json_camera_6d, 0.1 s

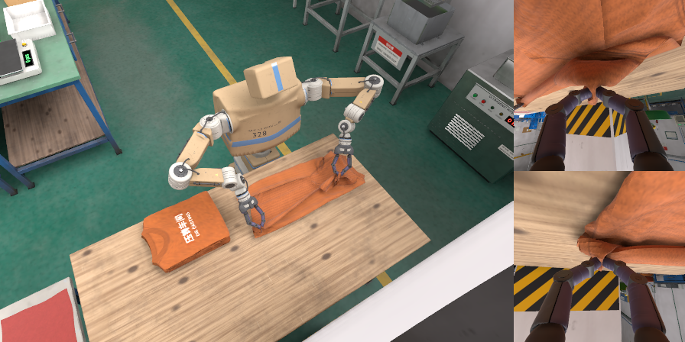R 11 253 1423, 45 86 24, 79 -50 35, 0, tips 0 -4 146, 0 12 147. L 426 11 1541, -4 97 23, 100 5 -3, 1, tips 0 1 144, 0 -16 145. Base. Camera 2178, 1 -55 -83
{"right": {"position": [0.011, 0.253, 1.423], "rotation": [-0.424, -0.030, 0.905, 0.788, -0.504, 0.352], "gripper": 0.000, "thumb": [0.000, -0.004, 0.146], "index": [0.000, 0.012, 0.147]}, "left": {"position": [0.426, 0.011, 1.541], "rotation": [0.038, -0.232, 0.972, 0.998, 0.051, -0.027], "gripper": 0.001, "thumb": [0.000, 0.001, 0.144], "index": [0.000, -0.016, 0.145]}, "base": [0.000, 0.000, 0.000]}

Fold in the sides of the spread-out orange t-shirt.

{"right": {"position": [0.008, 0.250, 1.431], "rotation": [-0.432, -0.025, 0.901, 0.778, -0.516, 0.358], "gripper": 0.000, "thumb": [0.000, 0.027, 0.122], "index": [0.000, -0.037, 0.110]}, "left": {"position": [0.418, 0.008, 1.563], "rotation": [0.078, -0.239, 0.968, 0.994, 0.098, -0.056], "gripper": 0.000, "thumb": [0.000, -0.027, 0.123], "index": [0.000, 0.027, 0.116]}, "base": [0.000, 0.000, 0.000]}
